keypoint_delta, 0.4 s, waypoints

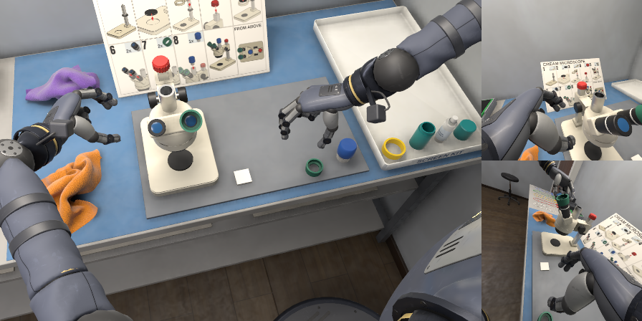R 144 696 477, -14 97 -18, -95 -9 30, 60, tips 15 10 124, 23 84 126, 6 84 125, -10 40 66, -21 39 60. L -233 636 469, 57 75 34, 25 24 -94, 56, tips 15 -11 124, 24 -82 126, 6 -83 126, -10 -40 66, -21 -39 60. Base. Camera 1671, 2 86 52, 100 -2 0

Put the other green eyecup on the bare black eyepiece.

R552624564504468429495481431t500500500i500500500m500500500r500501499l500499500 L500500500501501495498499504t500501500i500499500m501500500r500500500l500499499 B500500500
